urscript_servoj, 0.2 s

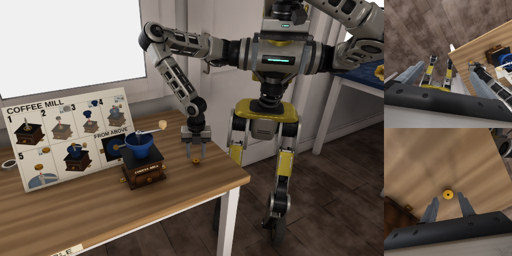R joints -61 130 21 128 -104 43 -123, 308 -266 45, 0 0 -100, -26 97 0, 46. L joints 116 3 -73 69 110 -115 74, 403 -26 442, 0 0 -100, 0 -100 0, 110. Torso joints 393. Base. Camera 1094 -90 637, -84 -20 -50, -24 97 0
servoj([-1.0565, 2.2731, 0.3636, 2.2295, -1.8143, 0.7442, -2.1443]) # right
rq_move(149) # right
servoj([2.0233, 0.0478, -1.2714, 1.2018, 1.9131, -2.0084, 1.2999]) # left
rq_move(0) # left
set_torso([0.393])
set_base([0.000, 0.000, 0.0000])

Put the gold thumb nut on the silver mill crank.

servoj([-1.0716, 2.2750, 0.3652, 2.2226, -1.8261, 0.7384, -2.1364]) # right
set_base([0.000, 0.000, 0.0001])
